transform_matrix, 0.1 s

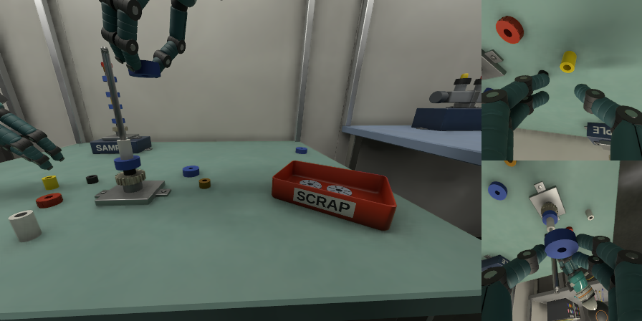R 474 9 220, 17 44 -88, -84 53 10, 30, tips 0 -25 146, 12 24 147, -12 19 146. L 613 230 61, 23 -44 -86, 68 71 -18, 29, tips 0 24 146, 12 -22 147, -12 -22 146. Base. Head -19 18. Camera 183 -30 162, 90 -31 -30, -32 -95 0
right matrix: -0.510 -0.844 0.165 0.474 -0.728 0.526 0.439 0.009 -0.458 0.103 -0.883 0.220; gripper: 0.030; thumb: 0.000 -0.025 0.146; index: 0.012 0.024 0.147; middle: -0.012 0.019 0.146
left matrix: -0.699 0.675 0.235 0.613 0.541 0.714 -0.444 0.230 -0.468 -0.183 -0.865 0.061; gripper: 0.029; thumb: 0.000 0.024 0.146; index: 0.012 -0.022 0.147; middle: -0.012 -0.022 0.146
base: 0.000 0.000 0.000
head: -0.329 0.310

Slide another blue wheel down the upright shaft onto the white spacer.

right matrix: -0.509 -0.844 0.168 0.493 -0.727 0.526 0.442 0.029 -0.461 0.103 -0.881 0.261; gripper: 0.026; thumb: 0.000 -0.023 0.145; index: 0.012 0.021 0.146
left matrix: -0.698 0.675 0.240 0.612 0.541 0.716 -0.442 0.230 -0.470 -0.178 -0.865 0.057; index: 0.012 -0.022 0.146; middle: -0.012 -0.023 0.146
head: -0.326 0.309
